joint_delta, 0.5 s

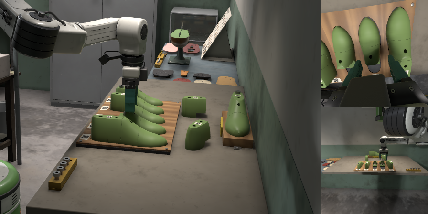R joints 3 77 -102 125 72 -88 70, 591 349 99, 1 0 -100, 81 -58 0, 69. Torso joints 474. Base. Camera 1854 -397 566, -79 53 -31, 55 84 5

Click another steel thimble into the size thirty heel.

R666564488570542533102460 B500500500
